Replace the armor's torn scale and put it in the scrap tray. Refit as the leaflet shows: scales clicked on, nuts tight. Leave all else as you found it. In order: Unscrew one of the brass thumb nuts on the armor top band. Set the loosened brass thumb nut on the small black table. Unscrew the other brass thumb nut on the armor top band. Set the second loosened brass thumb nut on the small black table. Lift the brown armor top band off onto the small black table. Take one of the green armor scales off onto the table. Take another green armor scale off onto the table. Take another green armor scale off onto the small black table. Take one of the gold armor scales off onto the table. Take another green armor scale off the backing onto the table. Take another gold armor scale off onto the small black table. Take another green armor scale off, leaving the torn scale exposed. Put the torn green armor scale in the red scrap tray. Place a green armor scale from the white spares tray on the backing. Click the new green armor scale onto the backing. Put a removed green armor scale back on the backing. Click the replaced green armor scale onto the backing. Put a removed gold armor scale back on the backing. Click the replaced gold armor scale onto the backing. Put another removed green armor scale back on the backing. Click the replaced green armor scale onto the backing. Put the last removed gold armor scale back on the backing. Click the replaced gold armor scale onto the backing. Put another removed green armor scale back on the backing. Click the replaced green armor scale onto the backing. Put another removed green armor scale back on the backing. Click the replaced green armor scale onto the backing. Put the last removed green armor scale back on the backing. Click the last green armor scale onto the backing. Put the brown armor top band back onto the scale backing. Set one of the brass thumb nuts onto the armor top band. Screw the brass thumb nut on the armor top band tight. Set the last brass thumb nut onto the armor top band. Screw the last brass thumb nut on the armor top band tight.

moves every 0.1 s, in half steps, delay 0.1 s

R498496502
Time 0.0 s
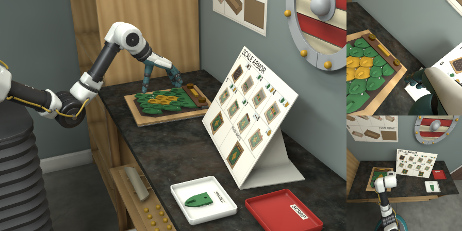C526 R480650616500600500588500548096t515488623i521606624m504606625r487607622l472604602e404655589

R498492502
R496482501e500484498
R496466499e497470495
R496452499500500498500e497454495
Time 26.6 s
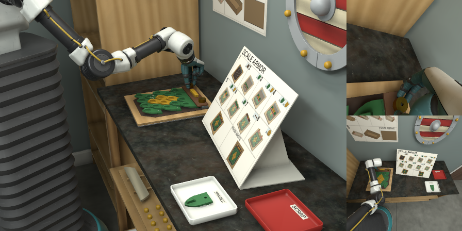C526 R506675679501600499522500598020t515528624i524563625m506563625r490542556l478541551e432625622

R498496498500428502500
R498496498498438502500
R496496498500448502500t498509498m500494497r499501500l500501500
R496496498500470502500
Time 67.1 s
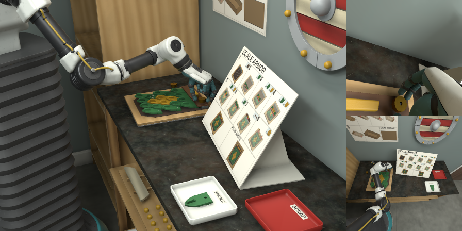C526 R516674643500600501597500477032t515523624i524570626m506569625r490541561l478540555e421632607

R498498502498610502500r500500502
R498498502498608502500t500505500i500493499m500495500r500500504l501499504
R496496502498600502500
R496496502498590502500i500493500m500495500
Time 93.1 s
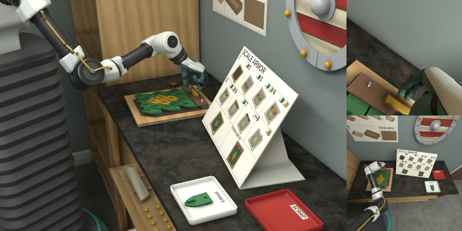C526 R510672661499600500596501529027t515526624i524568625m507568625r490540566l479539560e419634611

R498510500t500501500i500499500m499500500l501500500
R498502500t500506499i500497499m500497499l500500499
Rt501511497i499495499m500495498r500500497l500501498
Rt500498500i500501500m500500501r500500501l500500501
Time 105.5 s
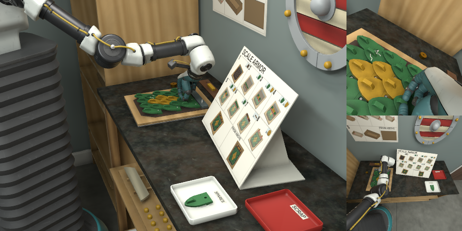C526 R498680652484599496472500596000t518536606i519555607m506543569r490540561l479539555e440617614

R496494498m500500497r500501497l500501498
hold
R494492498i505479484m500500497
R494490498m500501498r499501498l500501499
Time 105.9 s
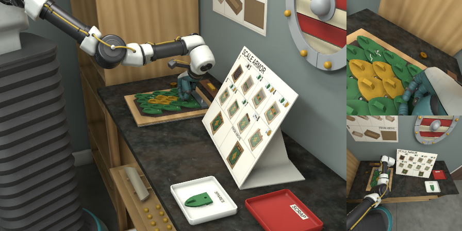C526 R498680652484599495472500596000t518536606i519555608m506543566r491541558l479540552e440617614

R496488498
R494484498
R494484498i505479483m500501499r500502499l500501499
R496482500
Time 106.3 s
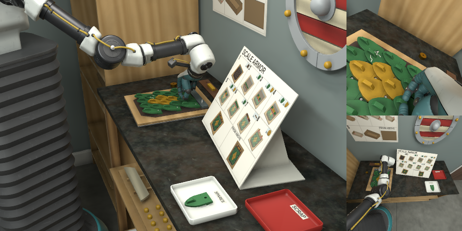C526 R498678652484599495472500596000t517536607i519555608m506544564r490541556l478541551e439617613

R498480500
R498474500
R496472500
R494476500
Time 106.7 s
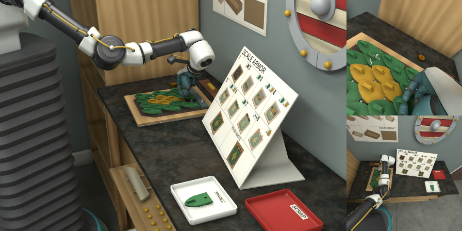C526 R498674651484599495472500596000t517536607i519555608m506545563r490543556l478542551e439616610

R496486500
hold
hold
hold
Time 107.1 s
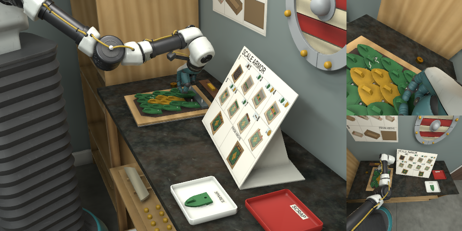C526 R497672651484599495472500596000t517536607i519555608m506545563r490543556l478542551e439616610

R492488478502488496500t503519487i504482486
R487480450504476492500t502515491i503485490
R481484416506462488500t502512493i503488492
R477496398510454486500t502510494i502489493
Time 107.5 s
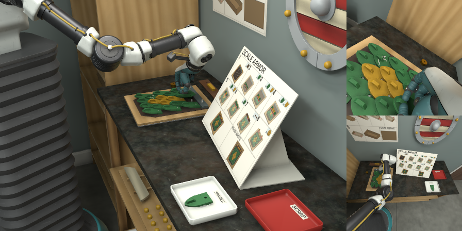C526 R496670645488599495461500592000t517536607i519555608m506545563r490543556l478542551e439615605

R476502390512448486500t502509495i502491494
R476508388514448488500t501508496i502492495
R478522392514450490500
R479536398514452490500t501507496i501493496
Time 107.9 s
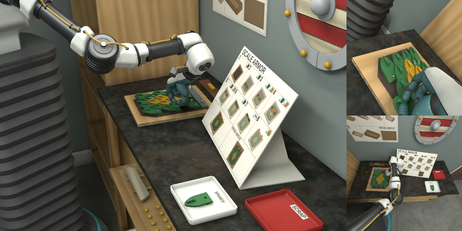C526 R493672623498600502431497573000t518536606i520554608m506545563r490543556l478542551e437610591

R479546406514454492500
R483548418512460494500t501506497i500494496
R487544446508472496500
R490534474504486498500t501505498i501495498
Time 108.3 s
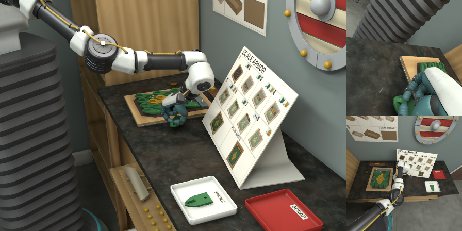C526 R490683603501599513412495548000t518535606i519554608m506545563r490543556l478542551e438610591

R494518492500494498500t500502499i500498499
R494504500t500499500i500501500
Rt500497500i500503500
Rt500497500
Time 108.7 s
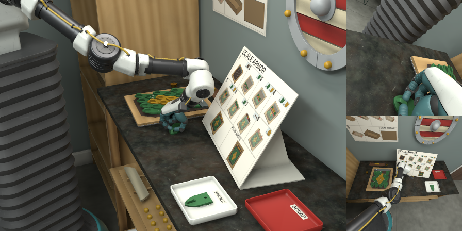C526 R489686602502599513411496545000t517535606i519555608m506545563r490543556l478542551e439611594

hold
Ri499502500
Rt500499500
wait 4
Rt501499501
R492494504i500500501
hold
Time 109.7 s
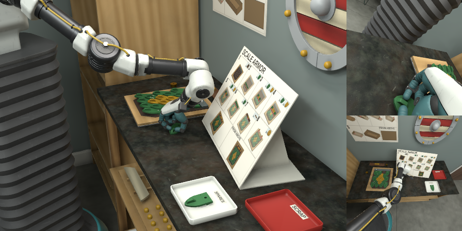C526 R489686602502599513411496545004t517532606i518558607m506545563r490543556l478542551e438611594

Rt500499501
hold
hold
R498478508498502500500i500500499
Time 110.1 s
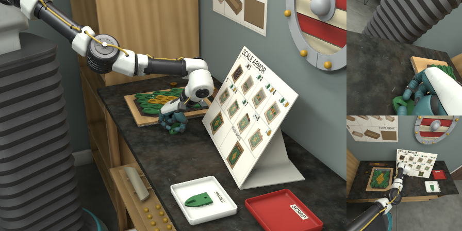C526 R489686602502599513411496545005t518531607i518558608m506545563r490543556l478542551e438611593

R498462522496508502500t499500500
R499454552494520502500t500503500i500502500m500499503r500498502l500499502
R501458580490530504500t500503499m500499506r500499504l500499503
R503460600488536506500r500497505l501498506
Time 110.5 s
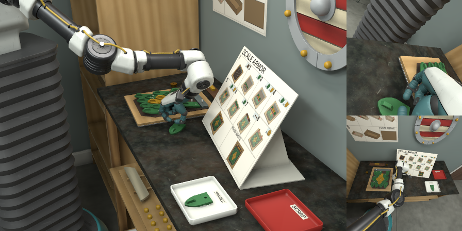C526 R490680609502600509416497554004t518532607i518559608m506544564r490542557l478541552e436610588

R506466608488540508500m500500506r500499506l500499504
R508476612490542510500m500500506r500500504
R508486610490542510500r500500504l500500502
R508492612490542510500r500500502
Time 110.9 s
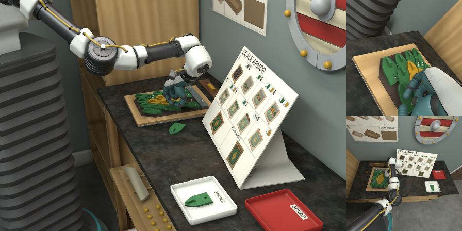C526 R491674633496600500437498578003t518534606i518560608m506544573r490541564l478540557e437614595

R508494608490542510500r500500502
R508496608490542512500l501500501
R509498600492538512500r500500501l501500501
R505502584494532510500
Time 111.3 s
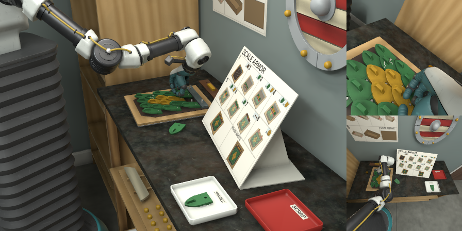C526 R493674652488599495459499591003t518534606i518560608m506544574r490541565l479540558e437618607

R503506560496524506500l500499501
R500506530
hold
hold
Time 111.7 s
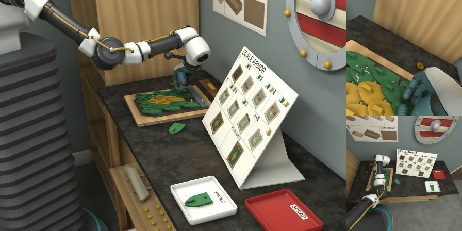C526 R494676663483598495472500596003t518534606i518560608m506544574r490540566l479539559e438619618

hold
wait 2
R500496498
hold
hold
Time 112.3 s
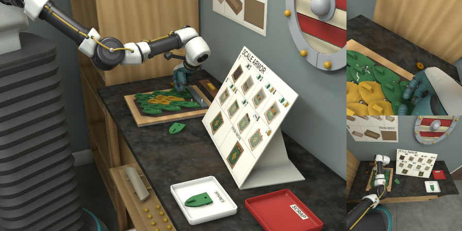C526 R494676662483598495471500596003t518534606i518560608m506544574r490540566l478539559e438619618

hold
R496506500
R496514500
R496516502
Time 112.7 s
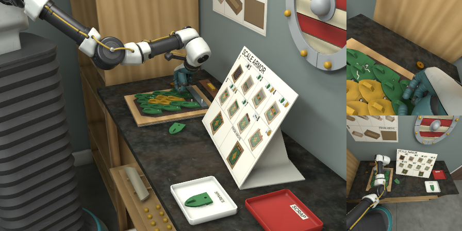C526 R494677662483598495471500596003t518534606i518560608m506544574r490540566l478539559e438619619

R496514502
R496510500
R496506500
hold
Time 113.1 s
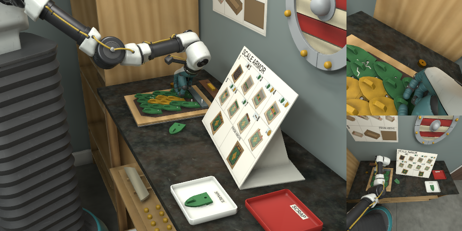C526 R494680663483598495471500596003t518534606i519560607m506544574r490540566l478539559e438619620

hold
Ri499501501
Rt500504500i500496501
hold
Rt499502501
Rt500499500i501496501
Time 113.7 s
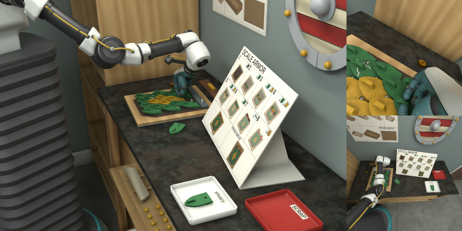C526 R494680663483598495471500596000t518535607i519557608m507544574r490540566l478539559e438619620

Ri501495500
hold
Rt500505497i500497498
R496502496t501515492i502490493m500500498r500500498l500501498
Rt503523486i504483487m500500497r500500497l501500497
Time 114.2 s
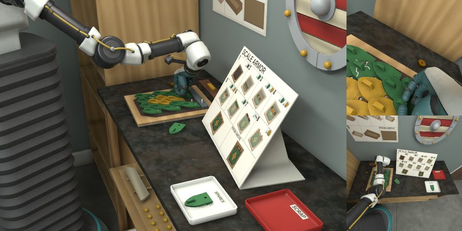C526 R494680663483598495471500596000t518534606i519554608m507544574r490540566l478539559e438619620

Rt503523485i505481486m500500497l501501497
Rt503524484i505480485m500500497r500500497l501501498
Rm500500497r500500497l501501498
R496500498m500500497l500500498
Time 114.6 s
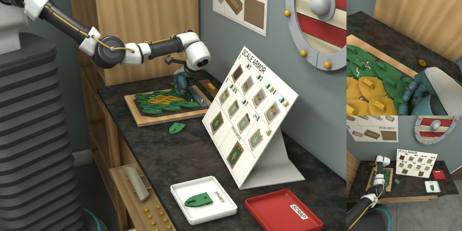C526 R494680663483598495471500596000t518536606i519555607m507544570r490540563l479540556e438619620

R496498498m500500497r500500497l500500498
hold
R496496498i505479484m500500497r500501497l500501498
R496494498
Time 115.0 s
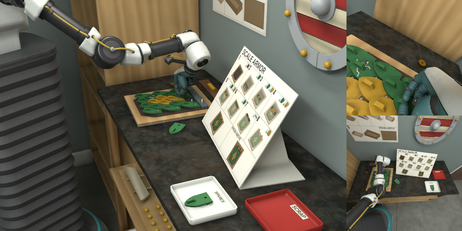C526 R494680663483598495471500596000t518536606i519555608m507544567r490540559l479540554e438619620

R496492498m500500497r500501498l500501498
R496490498
R496488498
R496486498m500501499r499501499
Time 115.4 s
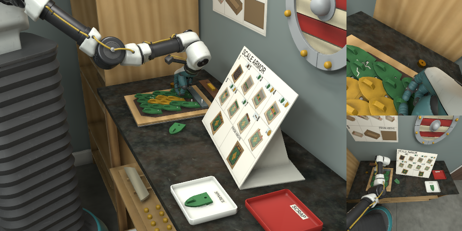C526 R494679663483598495471500596000t518537607i519555608m507544564r490541557l478541552e438620619

R496486500
R496486500
R498482500
R498478500
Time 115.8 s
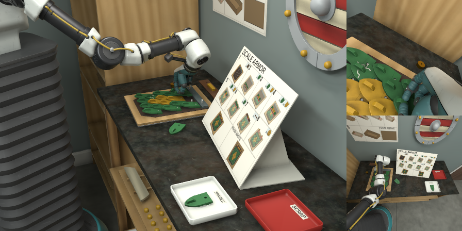C526 R494677662483598495471500596000t518537607i519555608m507545563r490542556l478541551e438619618

R498472500
R496472500
R496480500
hold
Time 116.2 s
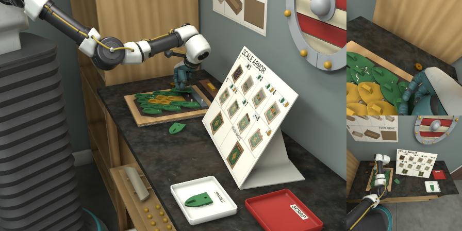C526 R494673662483598495471500596000t518537607i519555608m507545563r490542556l478541551e438619617

hold
hold
R486488518502504496500t502519487i504481486r500501499
R471484538504510492500t502515490i503485489l500501499
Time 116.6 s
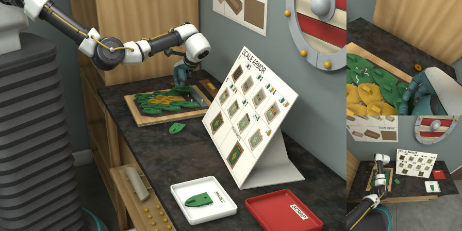C526 R494672664484599495472500596000t518537607i519555608m507545563r490542556l478541551e437620615

R455488559506514488500t502512492i503487491
R445496573506516484500t501510494i502489493
R439502583506516482500t501509495i502490494
R441508585506516482500t501508496i502491495
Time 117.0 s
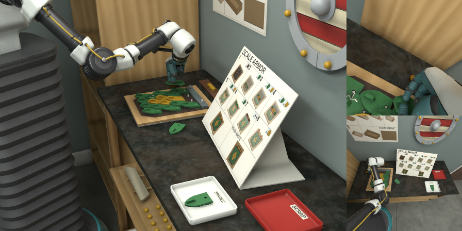C526 R484671678494600500482499598000t518536606i519555608m507545563r490543556l478542550e427629612

R445524581506516482500i501492495
R449540573504516484500t500507496i499493495
R451550565504514486500t501506497
R459548557502512488500
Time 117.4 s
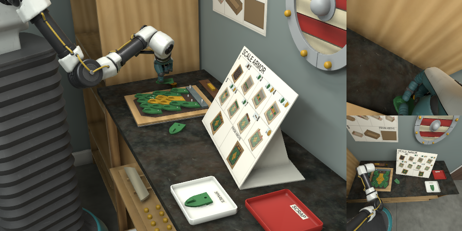C526 R476677692504600503492497600000t517536606i519555608m507545563r490543556l478542550e416637619

R473540538502508490500i501494496
R486532518t501505498i501495497
R494518504t500502499i500498499
R498504502t500499500i500501500
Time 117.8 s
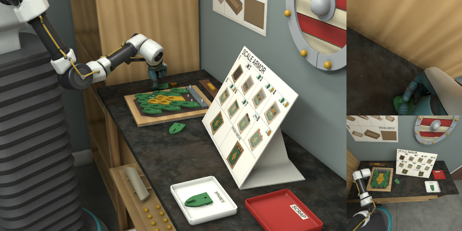C526 R471686698510599504496496600000t517536606i519555608m507545563r490543556l478542550e406642626

Rt500497500i500503500
Rt500497500
hold
Rt500501500i499503500m500499503r500498502l500498502
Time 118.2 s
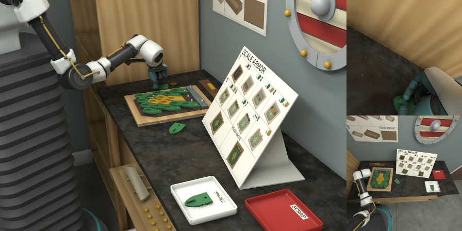C526 R471686698510599504496496600003t517533606i519557608m507545563r490543556l478542550e406642627

Rt500501500m500499506r500499503l500499503
Rr500498507l501498506
Rm500500506l501499503
Rm499500506l501498504
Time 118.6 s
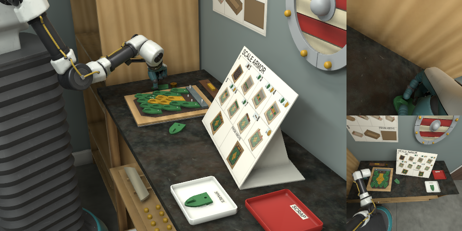C526 R471686698510599504496496600003t517534606i518560608m507544568r490541561l478540555e406642627

Rm500500502r500500502l501498503
R500488498m500500502r500500502
R502474494m500500502r500500502l500500502
R514462480498494506500r500500502
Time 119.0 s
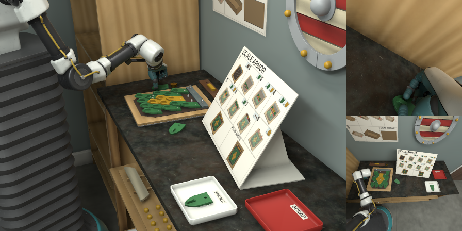C526 R472685698510599504496496600003t517534606i518560608m507544572r490540564l479538558e406642626

R531456460496488512500
R547456445496482518500r500500501
R557462433494480522500
R559474431494480522500
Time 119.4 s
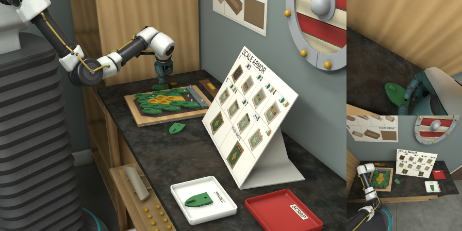C526 R478677689500600502488498599003t517534606i518560608m506543574r490540566l478539559e416637621

R559482431492480522500
R549492441494482518500
R537498455494486514500
R520502472496490508500
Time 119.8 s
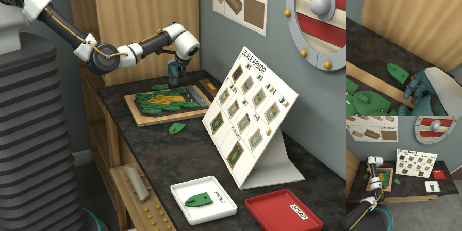C526 R489675676486599497475499597003t517534606i518560608m506543574r490540566l478539559e432625621

hold
hold
hold
hold
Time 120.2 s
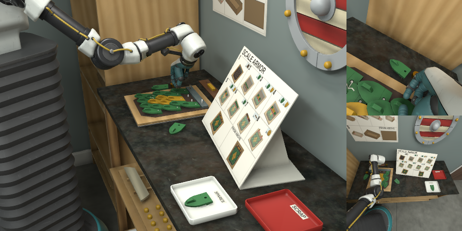C526 R491675674484599495472500596003t517534606i518560608m506543574r490540566l478539559e436622624

R496508500500500502500
R496518498
R496520500
R498514500
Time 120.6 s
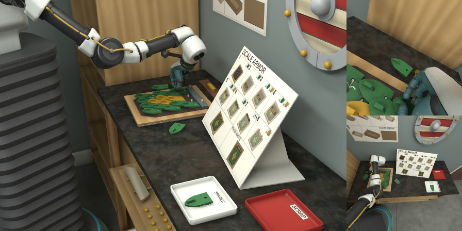C526 R491678673483598495472500596003t517534606i518560608m506543574r490540566l478539559e436622625

R496508500
R496504500
R496504498
R496502498
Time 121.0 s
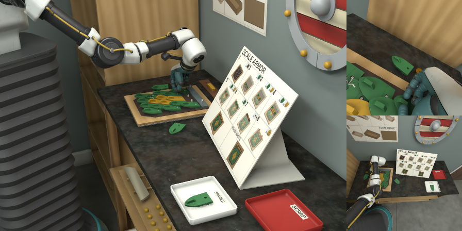C526 R491680674483598495472500596003t517534606i518560607m506543574r490540566l478539559e436621626

Ri500500501
Rt500504500i500496501
hold
Rt500502500i500496500
Rt500498500i500495500
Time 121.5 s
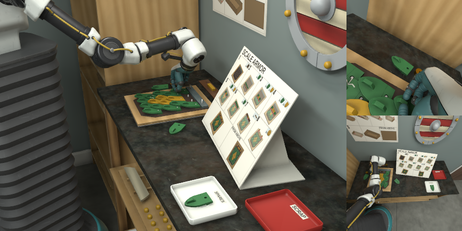C526 R491680674483598495472500596000t517535607i518558608m506543574r490540566l478539559e436621626

hold
Ri500496500
Rt501509495i501494496m500500499r500500499
Rt502518490i503487491m500500497r500500497l501501498
Rt503524484i504481485
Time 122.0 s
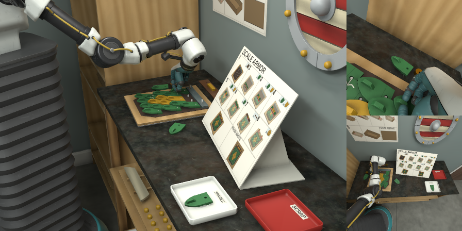C526 R491680674483598495472500596000t518534606i519554607m506543574r490540566l478539559e436621626

Rt503523485m500500497r500500497l501501497
Rt503523485m500500497r500500497
R494498498i504480485m500500497l500500498
R494496498498500500500m500500497r500500497l500500498
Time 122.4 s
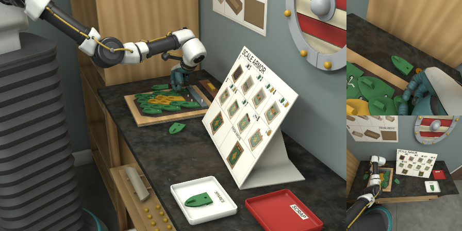C526 R491680674483598496472499596000t518536606i519555607m506544570r490540562l479540556e436621626

hold
R494494498m500500497r500501497l500501498
R494492498
R494490498m500500497r500501498l500501498
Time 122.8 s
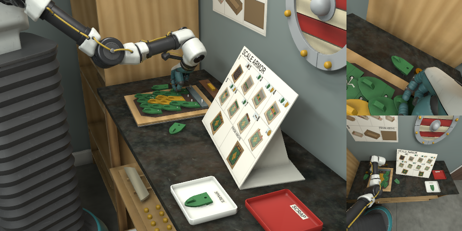C526 R491680674483598495472500596000t518537606i519555608m506544567r490540559l479540554e436622626

R494488498
R494486498m500501498r500501498l500501498
R496488498i505479483
R496486500
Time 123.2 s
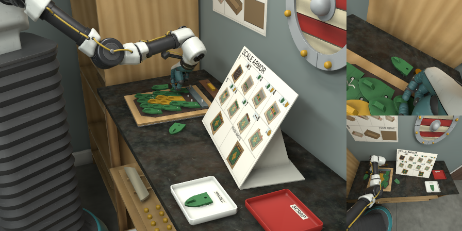C526 R491678673483598495472500596000t517537606i519555608m506544564r490541557l478541552e436622625

R494478500
R496474500
R498472500
R498472502
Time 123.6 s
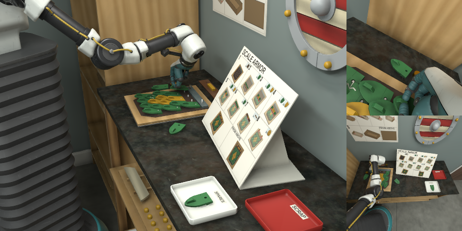C526 R491675673483598495472500596000t517537606i519555608m506545563r490542556l478542551e436622624

R498482500
hold
R496496500
hold
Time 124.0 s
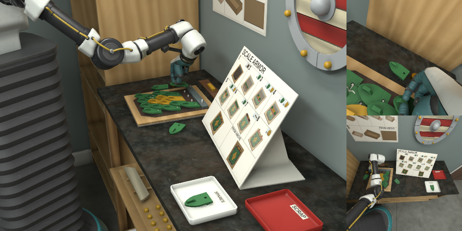C526 R491672673483598495472500596000t517537606i519555608m506545563r490542556l478542551e436621623

hold
R502490524502506496500t503519487i504482486r499501499
R507486550506512490500t503514491i503485490m500501499
R513496576508516484500t503512493i503487492
